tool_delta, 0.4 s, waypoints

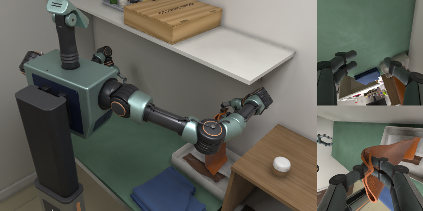R 336 830 1124, -41 73 55, 71 63 -31, 0, tips 0 -9 147, 12 6 147, -12 5 147. L -200 1001 1567, 38 86 -35, 91 -27 32, 51, tips 0 34 145, 12 -33 147, -12 -34 147. Base. Camera 1243, 2 58 81, 100 -4 0

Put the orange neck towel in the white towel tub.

R503495548498497507500t500521489i500485493m500485493 L500500500500500500501t500500500i500500500m500500500 B500500500
